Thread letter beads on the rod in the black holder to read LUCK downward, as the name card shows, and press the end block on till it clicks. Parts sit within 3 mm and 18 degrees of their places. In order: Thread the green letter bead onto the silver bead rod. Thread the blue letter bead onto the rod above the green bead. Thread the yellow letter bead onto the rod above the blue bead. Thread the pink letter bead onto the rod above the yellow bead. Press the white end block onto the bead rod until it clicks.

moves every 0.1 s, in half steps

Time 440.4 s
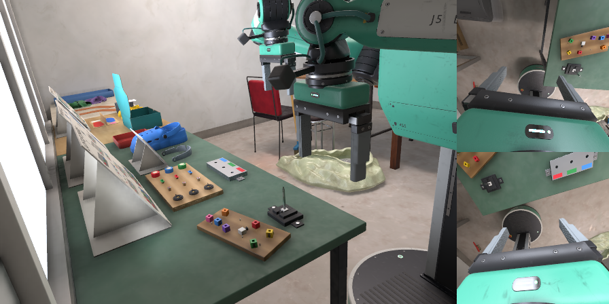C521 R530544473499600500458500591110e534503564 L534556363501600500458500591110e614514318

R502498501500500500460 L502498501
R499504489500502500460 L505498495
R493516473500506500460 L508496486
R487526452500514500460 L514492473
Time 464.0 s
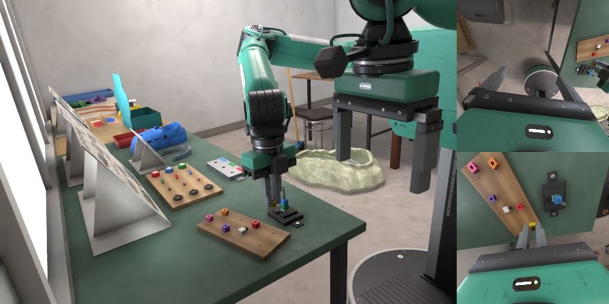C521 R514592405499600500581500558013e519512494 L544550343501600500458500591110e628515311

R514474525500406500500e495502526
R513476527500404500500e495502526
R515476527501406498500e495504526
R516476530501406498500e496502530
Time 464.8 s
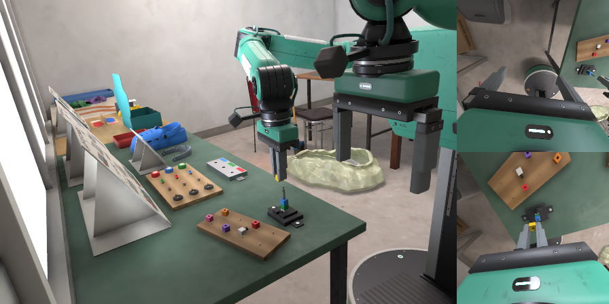C521 R521582418500600500459500591013e517512509 L544550343501600500458500591110e628515311

R512512524500476500500
R505518510
R503512503
hold
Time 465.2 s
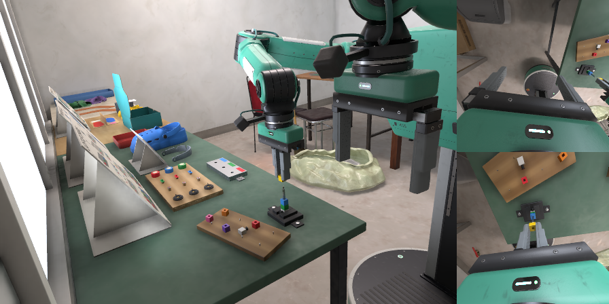C521 R522585421500600500449500586013e516514512 L543550343501600500458500591110e628515311

R501498502
hold
R501498502
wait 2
R503508503
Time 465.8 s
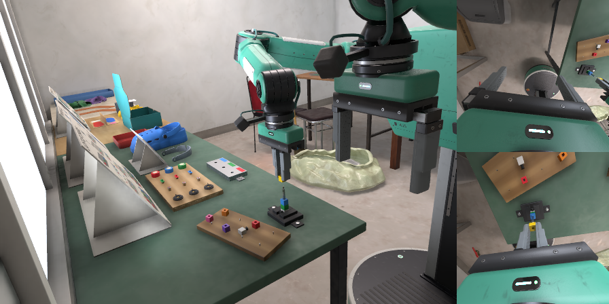C521 R522585421500600500450500586013e516514512 L544550343501600500458500591110e628515311

R503518505
R501520504e499504496
R501516502e500504494
R502514501
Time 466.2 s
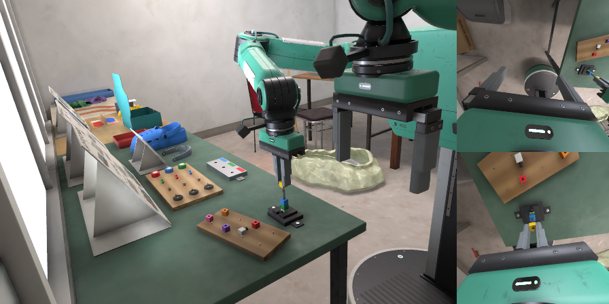C521 R522590421500600500450500586013e516515512 L544550343501600500458500591110e628515311

R502516501
R501520502
R501524502
R501524502
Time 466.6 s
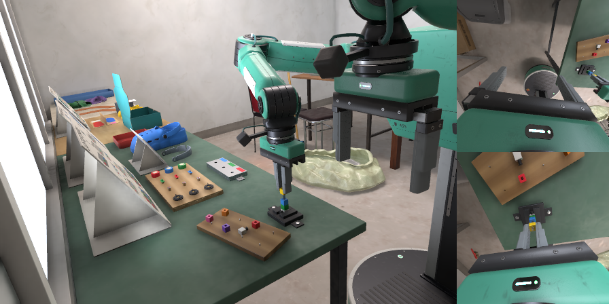C521 R522595421500600500450500586013e515517511 L544550343501600500458500591110e628515311

R501522502
R501516502
R501508502
hold
